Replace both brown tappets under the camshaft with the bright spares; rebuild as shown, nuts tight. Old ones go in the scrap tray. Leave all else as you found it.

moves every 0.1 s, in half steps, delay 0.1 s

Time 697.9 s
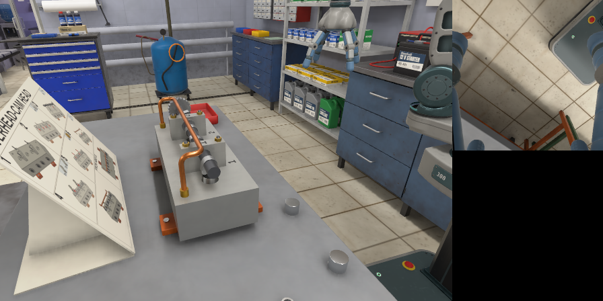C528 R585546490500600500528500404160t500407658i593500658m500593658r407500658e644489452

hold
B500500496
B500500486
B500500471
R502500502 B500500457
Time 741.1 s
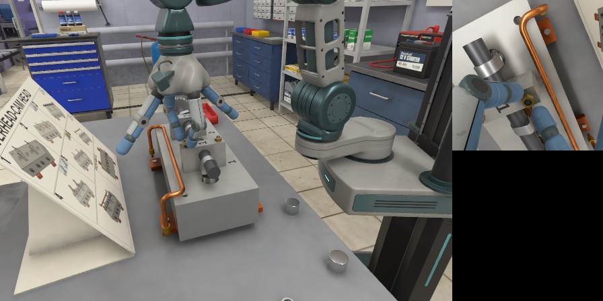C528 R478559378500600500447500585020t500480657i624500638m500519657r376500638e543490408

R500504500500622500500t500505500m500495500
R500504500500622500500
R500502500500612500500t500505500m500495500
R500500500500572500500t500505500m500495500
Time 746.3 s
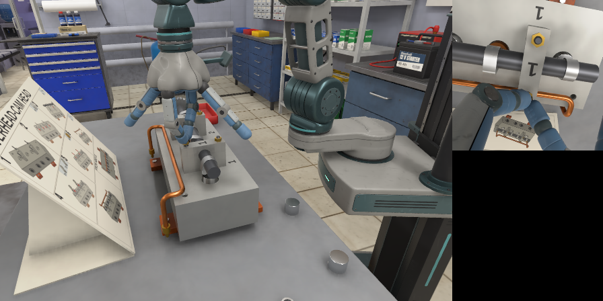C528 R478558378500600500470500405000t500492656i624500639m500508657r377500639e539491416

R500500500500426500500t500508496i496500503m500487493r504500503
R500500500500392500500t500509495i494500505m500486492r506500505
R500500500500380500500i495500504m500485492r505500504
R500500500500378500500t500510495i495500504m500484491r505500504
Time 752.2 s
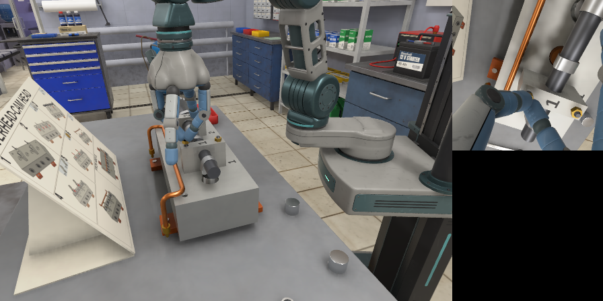C528 R478557378500600500600500491000t500494657i604500653m500507657r401500655e536493420

R500496500i497500502
R502494500i497500501
R502488500
R500482500i499500500
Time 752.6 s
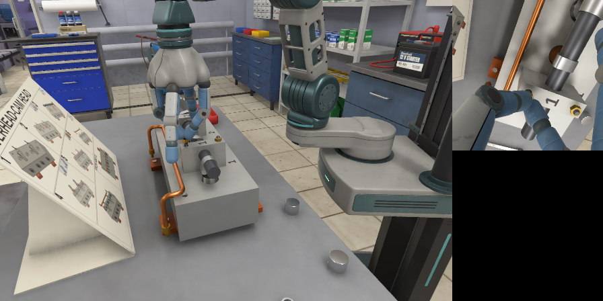C528 R478556378500600500600500491000t500494657i600500655m500507657r403500656e536493420

R500486502i498500501
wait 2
R500500500
hold
R510500495500526500500
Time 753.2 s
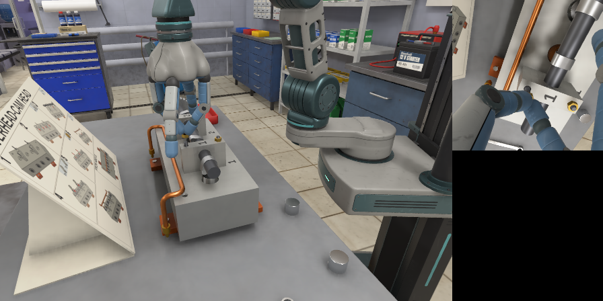C528 R478554378500600500600500491000t500494657i597500656m500507657r403500656e536492420

R527500488500570500500
R541500484500602500500
R547500481500614500500
R545500481500616500500
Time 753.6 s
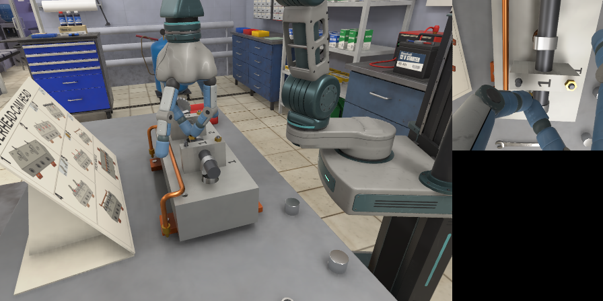C528 R483554376500600500587500450000t500494657i597500656m500507657r403500656e540491420

R545500481500614498500
R545500481500614498500
R545498483500614498500
R545498481500614498500
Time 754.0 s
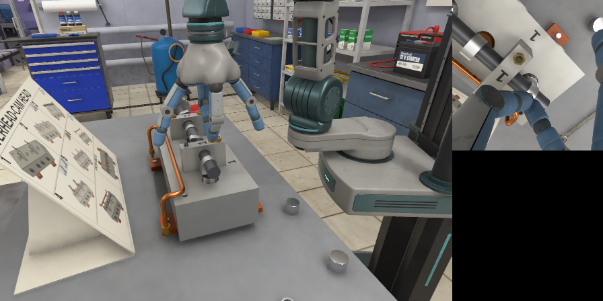C528 R492554372500600500520500402000t500494657i597500656m500507657r403500656e547490419

R545500481500614498500
R545502481500614500500
R545504483500614500500e528500498
R539516486500602498500
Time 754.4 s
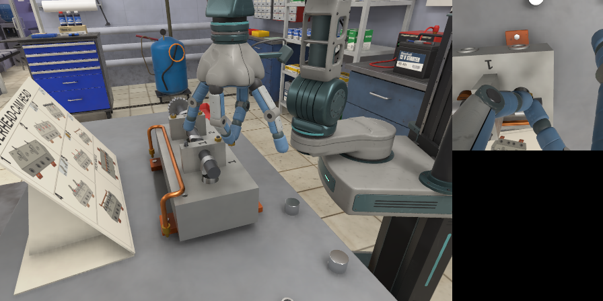C528 R502554368500600500441500420000t500494656i597500656m500507657r403500656e554489418

R527536488500580498500
R516556493500552500500
R508572498
R502570500
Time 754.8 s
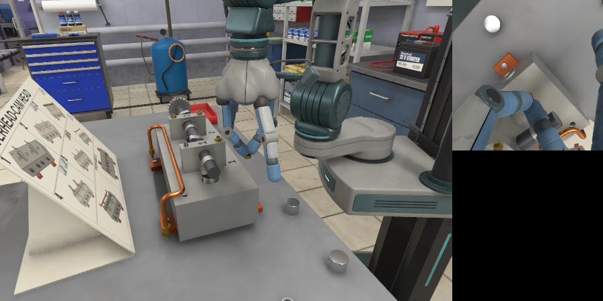C528 R508559365500600500407500464000t500494656i597500656m500507657r403500656e558489418

R500556500498500498500
R500534500t500527478i503500499m500458461r497500499
Rt500512490i513500493m500477481r487500493
Rt500494499i521500487m500502497r485500491
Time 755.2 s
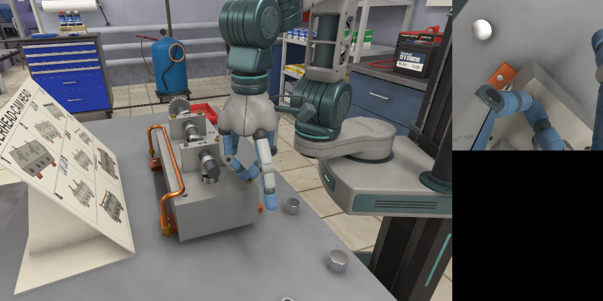C528 R509573365500600500405500469000t500494656i598500656m500507657r402500656e556489416

Rt500487501i518500488m500513500r477500484
Ri513500491m500513502r484500488
Rt500492502i508500493r489500491
Ri506500494
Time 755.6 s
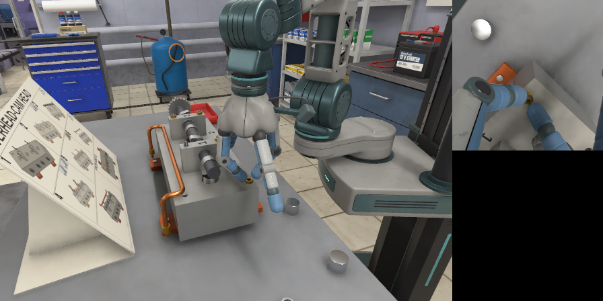C528 R509573365500600500405500469013t500483657i618500644m500515656r381500642e556489416

hold
Rr499500499
hold
hold
R500470500
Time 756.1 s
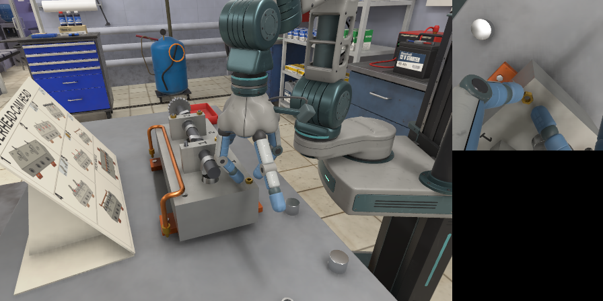C528 R509573365500600500405500469019t500481657i624500638m500519657r376500638e556489416

R500440500
R500426502
R500432502500504500500
R494450506502530500500
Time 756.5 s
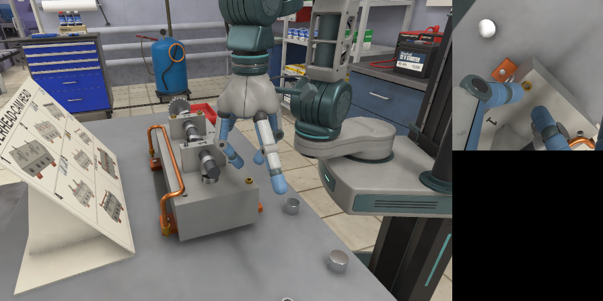C528 R509563365500600499405500469019t500481657i624500638m500519657r376500638e558489418

R487468515502560500500
R477484525500584500500
R472494536500598500500
R468498540500606500500
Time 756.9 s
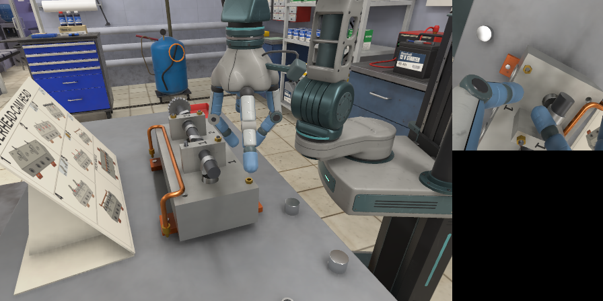C528 R506556368500600500400500507019t500481657i624500638m500519657r376500638e559489417

R466500542500610500500
R464500542500610500500
R466502540500602500500
R472506532500574500500
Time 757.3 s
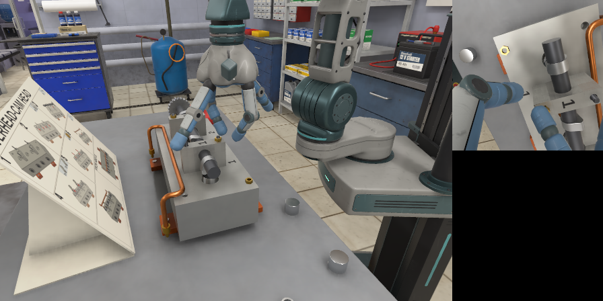C528 R499555377500600500435500576019t500481657i624500638m500519657r376500638e560489415

R479512525500544500500
R487522517500520502500
R494528508t500505500m500495500
R498520502
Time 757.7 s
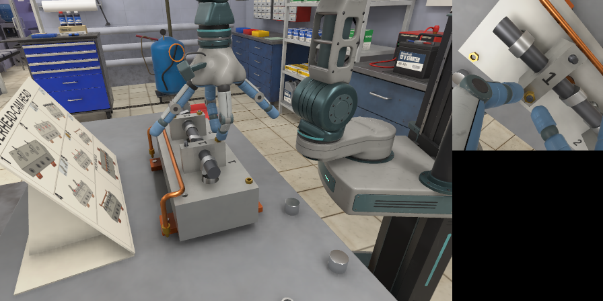C528 R494558383500600499469501595019t500481657i624500638m500519657r376500638e559489414

Rt500505500m500495500
Rt500505500m500495500
Rt500501500m500494500
Rt500506497m500490495r501500501
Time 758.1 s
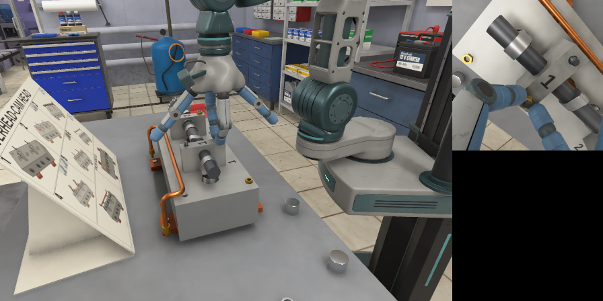C528 R494561383499600500469500595010t500485658i624500638m500515658r376500638e559489414

Rt500518488i497500502m500472481r505500504
Rt500529479i494500505m500459464r507500506
Rt500530478i493500506m500458462r507500506
Rt500523483i493500505m500466469r507500505
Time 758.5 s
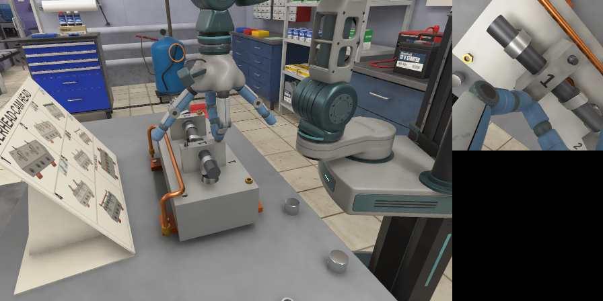C528 R494560383499600500469500595000t500492654i620500641m500506654r381500642e559489414

Ri493500505m500465468r507500505
Rt500524482i493500505m500464467r507500505
Rt500525481i493500505m500464465r507500505
Ri493500505m500463465r507500505
